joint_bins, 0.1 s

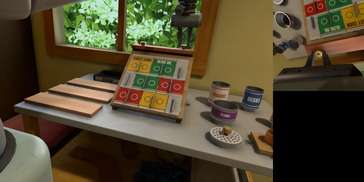R joints 12 69 -19 22 18 80 170, 781 -205 253, 18 -6 -98, 15 99 -4, 25. Torso joints 576. Base. Camera -46 -257 326, 90 27 -34, 31 -95 6

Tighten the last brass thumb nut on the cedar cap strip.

129 128 131 128 126 128 99 93 128 128 128 128
